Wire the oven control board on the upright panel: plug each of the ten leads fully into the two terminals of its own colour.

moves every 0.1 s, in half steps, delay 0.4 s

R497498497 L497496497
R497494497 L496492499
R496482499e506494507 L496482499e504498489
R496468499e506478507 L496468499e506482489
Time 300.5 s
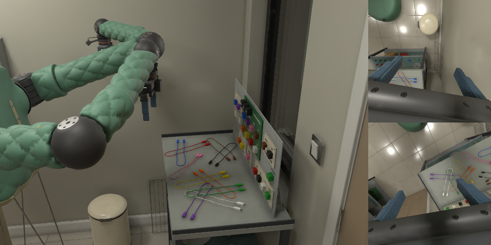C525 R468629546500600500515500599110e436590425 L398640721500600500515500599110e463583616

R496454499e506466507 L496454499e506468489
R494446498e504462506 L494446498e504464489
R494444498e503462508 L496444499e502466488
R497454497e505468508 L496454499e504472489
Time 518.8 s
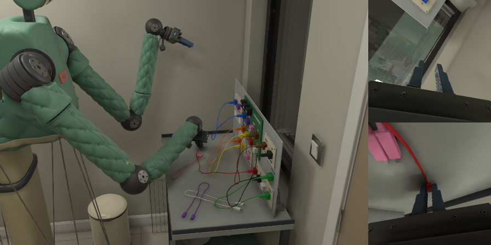C525 R521740681518584551405500533011e446698544 L513610717588547510472534590025e427701688

R473404488500502500500e521484490
R492388479500508500500
R512396449500524502500
R525420416500540502500
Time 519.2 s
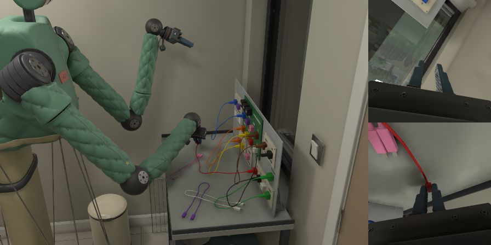C525 R518732681518584551405500533011e447698543 L513610717588547510472534590025e427701688

R533440392500550500500
R536452383500554498500
R541460377500558500500
R545462377500558500500
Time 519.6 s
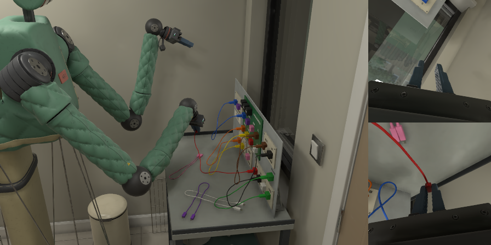C525 R517714675522584549409500541011e450695538 L513610717588547510472534590025e427701688

R554464384498556500500
R564466387498554500500
R566464389498554500500
R567468393500552498500e515486487
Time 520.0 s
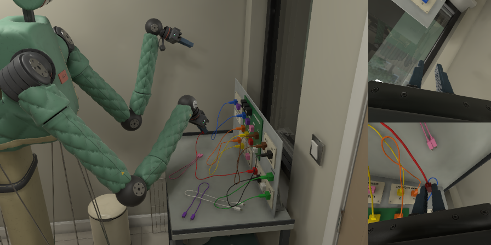C525 R526702648541584536435499576011e445698526 L513610717588547510472534590025e427701688

R578482408500544498500
R588500429498534500500
R587514463498520500500
R577520493
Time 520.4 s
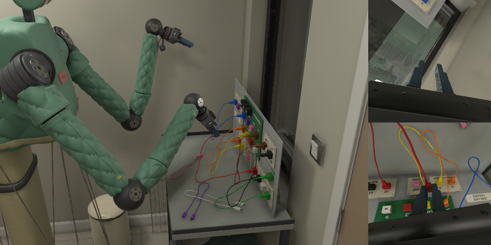C525 R538695627550584519466500594011e444698521 L513610717588547510472534590025e426701688

R558512503
R534502503
R514498501
R502496498
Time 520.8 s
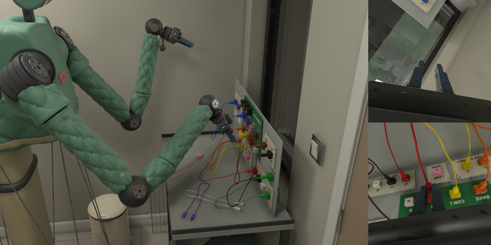C525 R558696612554584505491500600011e449695521 L513610717588547510472534590025e426701688

hold
hold
hold
hold
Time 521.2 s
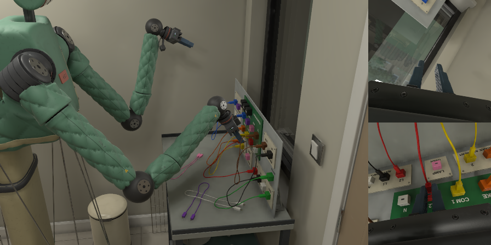C525 R565697613554584505491501600011e452692524 L513610717588547510472534590025e426701688

R498498500
hold
R496498498
R496498498
hold
